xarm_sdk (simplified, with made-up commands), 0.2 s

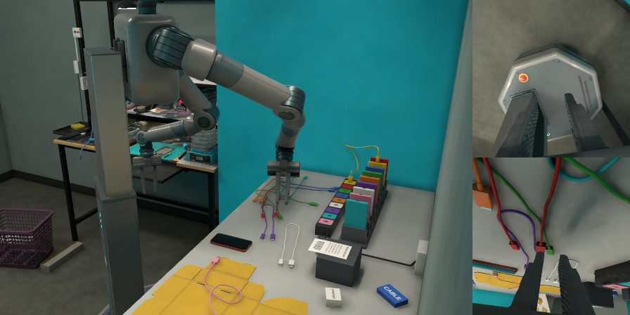R 466 -261 866, -41 -66 -63, 85 -53 1, 22. L 85 329 735, -4 -23 -97, 99 -16 0, 40. Base. Camera -315 -1580 1605, 38 86 -35, 91 -41 0
right.set_servo_cartesian([465.8, -261.0, 866.1, 179.5, 51.0, 57.4])
right.set_gripper_position(146)
left.set_servo_cartesian([85.2, 329.2, 735.4, -179.9, 13.6, 80.8])
left.set_gripper_position(268)
base.move(0.0, 0.0, 0.0)

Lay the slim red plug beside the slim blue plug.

right.set_servo_cartesian([440.9, -266.4, 874.0, 179.8, 37.1, 59.7])
left.set_servo_cartesian([85.1, 329.0, 735.6, -179.9, 13.6, 80.8])
base.move(0.1, 0.0, 0.0)
